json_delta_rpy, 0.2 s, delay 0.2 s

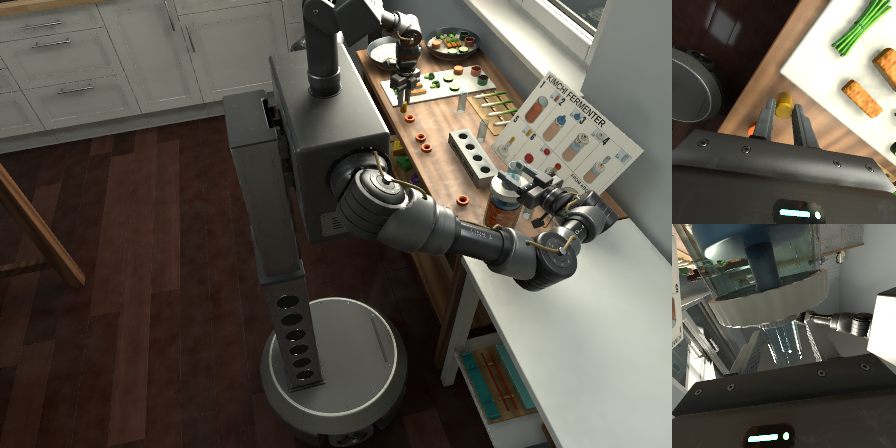R 540 0 210, -34 94 -1, -94 -34 0, 60. L 461 626 42, 0 0 -100, 91 41 -1, 24. Base. Camera -103 -843 1099, 12 66 -74, 97 -24 -5

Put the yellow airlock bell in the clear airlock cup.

{"right": {"position": {"x": 7.0, "y": -20.4, "z": 1.8}}, "left": {"position": {"x": 0.4, "y": -0.9, "z": 24.6}, "rotation": {"roll": 0.0, "pitch": 0.1, "yaw": -1.5}, "grip": 0.14}}
